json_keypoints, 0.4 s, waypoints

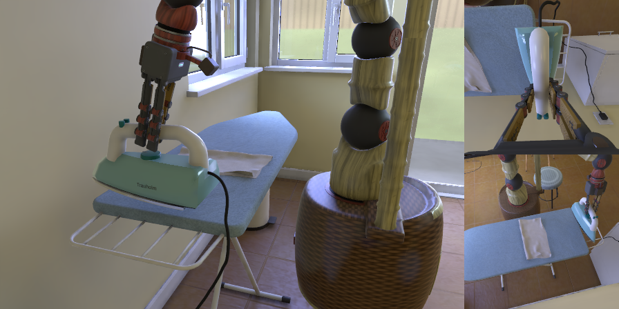R 435 411 1064, 29 -1 -96, 0 100 -1, 28. Camera 76 984 1254, 31 -89 -33, -95 -32 0
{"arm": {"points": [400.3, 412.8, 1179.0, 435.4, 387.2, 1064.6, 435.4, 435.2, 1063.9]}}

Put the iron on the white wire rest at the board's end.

{"arm": {"points": [399.7, 460.0, 1151.7, 435.6, 449.5, 1037.3, 435.5, 469.5, 1037.1]}}
